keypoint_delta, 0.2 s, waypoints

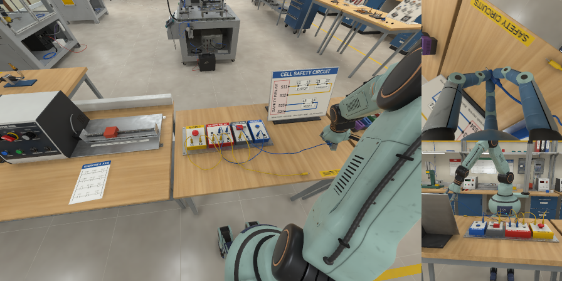R 589 566 391, 45 89 8, -88 45 -16, 8, tips 0 -11 143, 12 4 143, -12 3 143. Base. Camera 716, 0 81 58, 100 0 0

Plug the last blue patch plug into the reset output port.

R488480514463519503475507501t500500500i492499496m508498496 B500500500
